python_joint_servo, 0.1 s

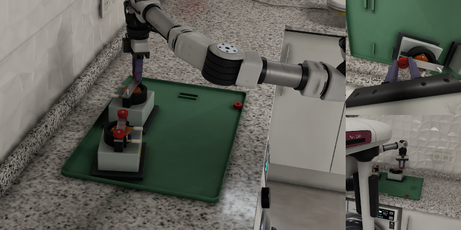R joints -33 98 84 69 84 98 107, 862 -27 1030, 0 0 -100, -57 82 0, 27. Torso joints 663. Base. Camera 255 1425 1762, 28 -83 -48, -94 -34 5
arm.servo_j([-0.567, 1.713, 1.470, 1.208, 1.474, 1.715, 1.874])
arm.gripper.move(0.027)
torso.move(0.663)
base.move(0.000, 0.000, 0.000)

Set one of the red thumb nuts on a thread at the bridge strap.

arm.servo_j([-0.562, 1.704, 1.465, 1.200, 1.481, 1.724, 2.375])
arm.gripper.move(0.000)
